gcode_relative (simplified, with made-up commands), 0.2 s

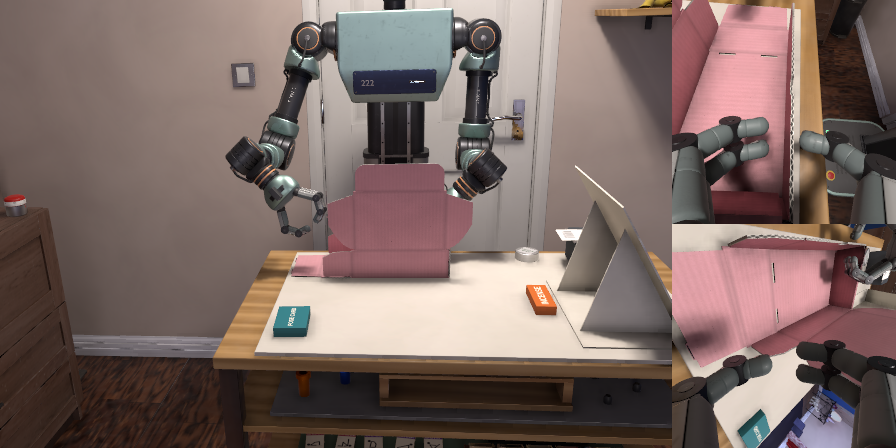R 520 -180 121, 15 70 -70, -2 71 71, 20, tips 0 -19 129, 12 19 130, -12 18 130. L 420 62 67, 2 -70 -72, -100 -3 0, 26, tips 0 22 129, 12 -21 131, -12 -21 131. Base. Camera 1903 33 592, -94 -11 -32, -11 99 -3

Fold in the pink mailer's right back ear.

T1 G91 G1 X7.6 Y-10.7 Z0.0 A0.2 B-0.3 C-1.0 S20.4
T2 G91 G1 X10.5 Y-9.2 Z-0.9 A0.1 B-0.4 C-0.9 S26.6
M100 (base) -10.1 3.8 0.8
